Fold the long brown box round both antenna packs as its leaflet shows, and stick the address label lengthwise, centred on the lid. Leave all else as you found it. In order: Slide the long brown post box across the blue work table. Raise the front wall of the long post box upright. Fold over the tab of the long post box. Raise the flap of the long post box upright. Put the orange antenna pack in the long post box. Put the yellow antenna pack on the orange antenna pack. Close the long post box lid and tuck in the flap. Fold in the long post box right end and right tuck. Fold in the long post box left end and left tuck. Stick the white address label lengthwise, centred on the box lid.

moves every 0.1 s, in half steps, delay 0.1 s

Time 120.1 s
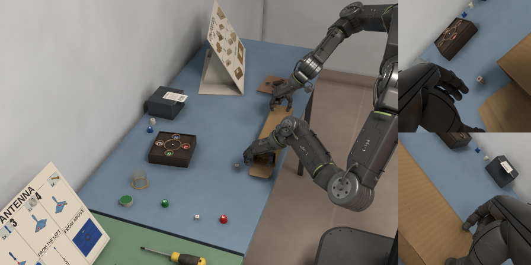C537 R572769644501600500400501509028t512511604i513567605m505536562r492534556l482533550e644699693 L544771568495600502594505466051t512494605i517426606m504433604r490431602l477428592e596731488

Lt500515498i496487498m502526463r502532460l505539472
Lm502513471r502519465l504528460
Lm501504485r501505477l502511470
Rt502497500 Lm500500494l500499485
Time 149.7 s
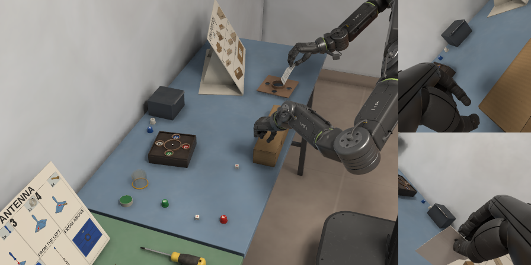C537 R585741677443582492419442489000t512534604i517544605m503543605r489540601l477540592e685688724 L550757583500599512576508435003t513472603i514450604m505463561r491466555l482467549e595700493

R469504416500456500500 L511508527t501486495i502513495m500500499r500500499l500500499
R469504416500456500500 L504502509501504494500t500502501i500499501m500500501r499500500l500500501
R469504416498456501500 Lt501494498i501506498m500500499r499500499l500499499
R469504416498456501500 Lt499508503i498492503m500500501r500500501l500500501
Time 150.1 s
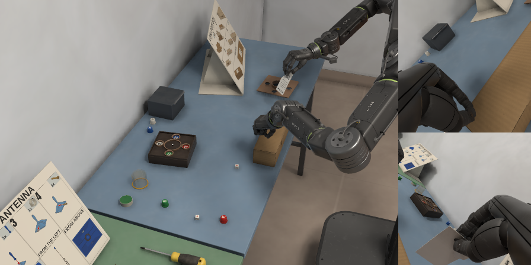C537 R580742664447582479424443470000t512535604i518544605m503543605r489540601l477540592e675694723 L552759589511598514571502429000t513465602i514457602m505463561r492466554l482467549e592703498

R466504415498456501500 Lt499506502i499493502r500500501
R466506415501456502500
R466506415500456500500
R469506416500456500500
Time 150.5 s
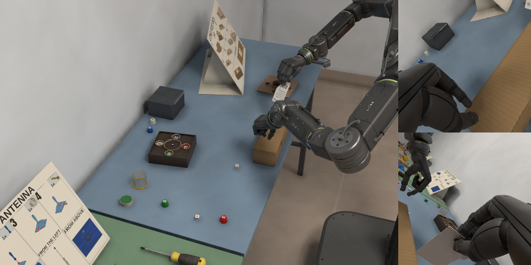C537 R574743647455581463436442449000t512535604i518544605m503543605r489540601l477540592e661697721 L552759589511598513571502429003t512472604i513450605m505463562r491466555l482467550e592703498

R469504416500456500500
R467504417500456500500e409514456
R467504417500456500500
R467504417500458500500
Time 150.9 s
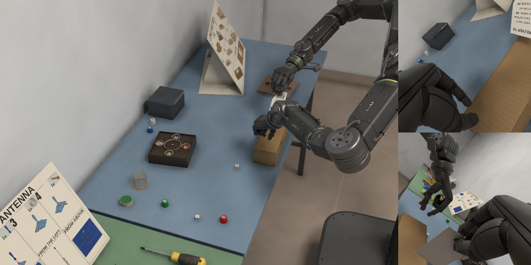C537 R569744633464581454450442436000t512535604i518544605m503543605r489540601l477540592e645697715 L552759589511598513571502429004t512473604i513449605m505463562r491466555l482467550e592703498

R466504415500458503500
R472502431500466503500
R486500458
R496498485500492500500
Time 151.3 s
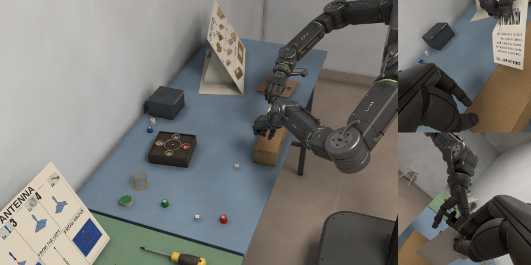C537 R562745617479581445471441424000t512535604i518544605m503543605r489540601l477540592e630701705 L552759589511598513571502429004t512473604i513449605m505463562r491466555l482467550e592703498

Rt499506498i500495498 L504498502
Rt499505498i500496498
hold
hold
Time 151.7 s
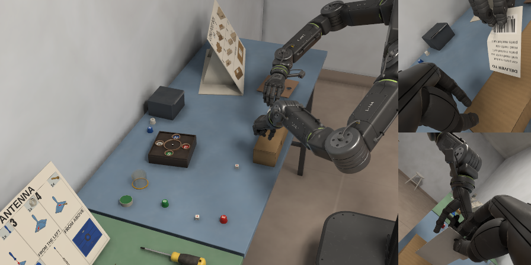C537 R562745615481581445474441423000t512535604i518543605m503543605r489540601l477540592e628701703 L552759589511598513571502429004t512473604i513449605m505463562r491466555l482467550e592703498

hold
L501498502
hold
hold
R505516504504510499500
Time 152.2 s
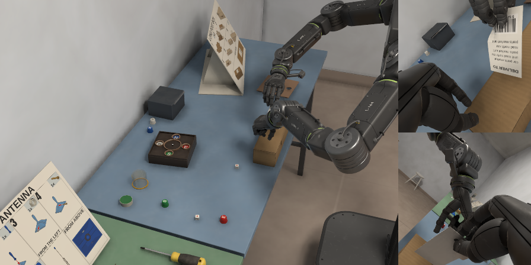C537 R562745615481581445473441423000t512535604i518544605m503543605r489540601l477540592e628701703 L552759589511598513571502429004t512473604i513449605m505463562r491466555l482467550e592703498

R508530507506516498500
R509538508506516498500
R508536507
R508532511
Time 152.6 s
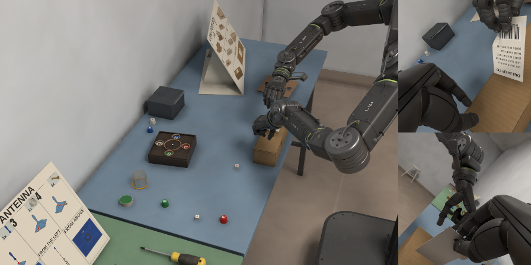C537 R562749616478583448468444424000t512535604i518544605m503543605r489540601l477540592e630702703 L552759589511598513571502429004t512473604i513449605m505463562r491466555l482467550e592703498

R509528518
R511524524
R512524526
R512526526
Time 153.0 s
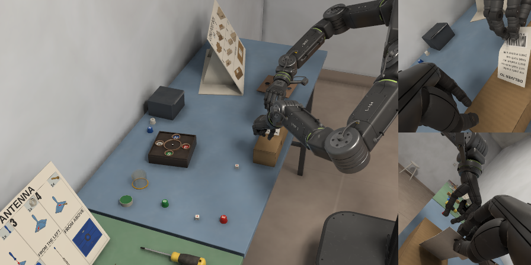C537 R563755619477583449467444424000t512534604i518544605m503543605r489540601l477540592e632705704 L552759589511598513571502429004t512473604i513449605m505463562r491466555l482467550e592703498

R513530523 L502500503
R510530520 L509504516
R509530516 L513510530502500499500
R507526512 L519512541503500498500
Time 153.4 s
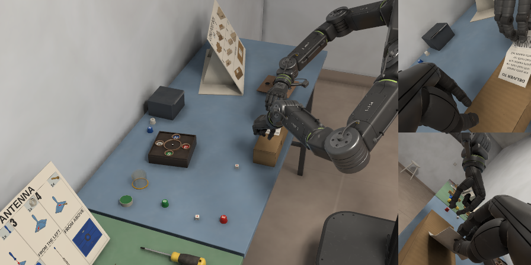C537 R565760623477583449467444424000t512534604i518544605m503543605r489540601l477540592e636709704 L552759589511598513571502429004t512473604i513449605m505463562r491466555l482467550e592704498

R506526508 L518514544
R505524506 L520514545503502498500
R505522504 L518514544
R502514503 L513508530
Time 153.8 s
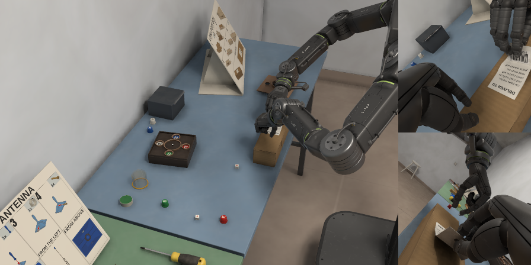C537 R566765624477583449467444424000t512534604i518544605m503543605r489540601l477540592e637712703 L555762597513598515571502429004t512473604i513449605m505463562r491466555l482467550e590709503

hold
Rt499504499i499494498m501495498 L502500503
Rt499505499i499493498
Rt499506498i499492497m501494497
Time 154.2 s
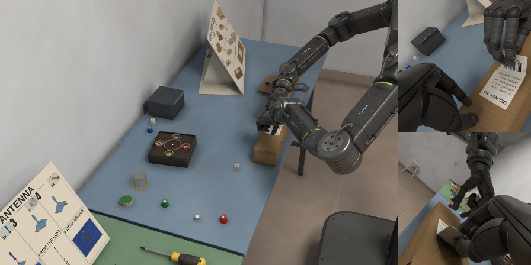C537 R566766625477583449467444424000t513536603i518545605m503544606r489540601l477540592e637713703 L557763601513598515570502429004t512473604i513449605m505463562r491466555l482467550e590711506

L505500506
Rt499505498 L515506533
L526512561502500499500
L526518563
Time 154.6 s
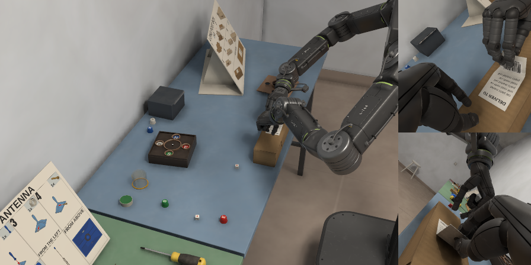C537 R566766625477583449467444424000t513536603i518545605m503544606r489540601l477540592e637713703 L557764602513598515570502429004t512473604i513449605m505463562r491466555l482467550e590712507

L520520545
L511524522
Rt499504499i499494498m500495498 L506526505
R503502500t500501499i500498499m500498499 L503518500
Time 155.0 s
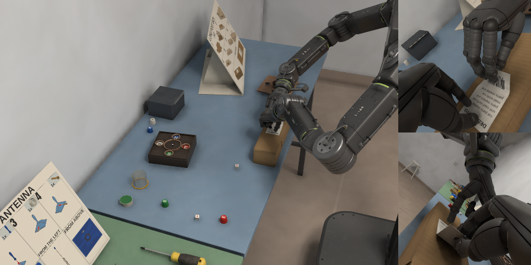C537 R566766625477583449467444424000t513536603i518545605m503544606r489540601l477540592e637713703 L561767611514598516570502429004t512473604i513449605m505463562r491466555l482467550e589718514

R503500500t500499500i500501500m500501500
R500496500t500499500i500502500m500502500r500502500l500502500 L501508502t500501500
R500494500t500501500i500501500m500501500r500501500l500501500
R500492500t500499500i500501500m500501500r500502500l500502500
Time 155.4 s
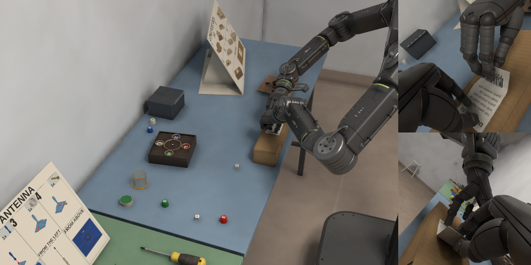C537 R566766625477583449467444424000t513535604i518545605m503544606r489540601l477540592e637712703 L561769611514598516570502429004t512473604i513449605m505463562r491466555l482467550e590719514

R500492500t500496500i500504500m500504500r500504500l500504500
Rt500487500i500509500m500511499r500512501l500513500
R500496500t500483500i500510500m500512499r500515501l500517500
Rt500483500l500513500 Lt501501501
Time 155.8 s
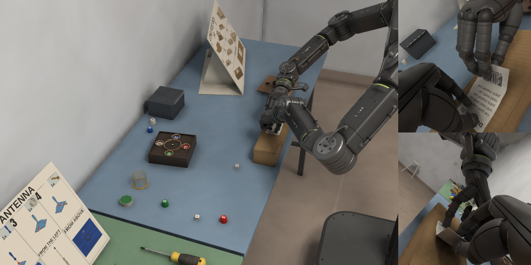C537 R566765625477583449467444424006t513531604i518550605m503549605r489546601l477546592e637712703 L561769611514598516570502429004t512473604i513449605m505463562r491466555l482467550e590719514

Rt500487500r500507500
Rt500491500l500503500
Lt499502501i499499500
Rt500504500 Lt498502501
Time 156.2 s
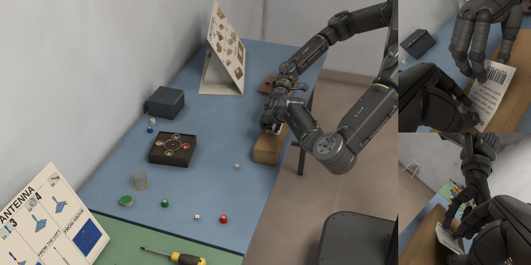C537 R566765624477583449467444424030t513515604i518557605m503558605r489558602l476559592e637712703 L561769611514598516570502429004t514472604i513449605m505463562r491466555l482467550e589719515

Rt500507501 Li500499500
Rt500507501
Lt498503501
Rt500502500
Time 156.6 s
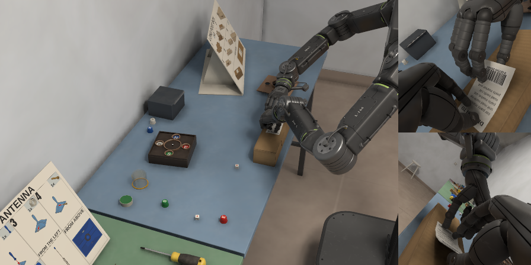C537 R566765625477583449467444424027t513518604i518557605m503558605r489558602l476560592e637712703 L561769611514598516570502429004t513472605i513448605m505463562r491466555l482467550e589719515

hold
R506496508
R510492520 Lt498504500
R515488529
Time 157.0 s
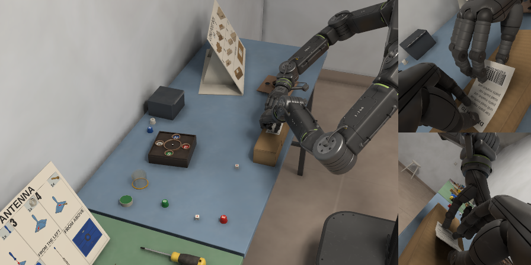C537 R566765625477583449467444424024t513521605i518557605m503558605r489558602l476560592e637712703 L561769611514598516570502429004t513472605i513448605m505463562r491466555l482467550e589719515

R517486535 Lt497504500
R520474540
R524458547t500499500i500502500r500501500l500501500 Lt497504501
R532446559500502500500m500501500r500502500l500502500
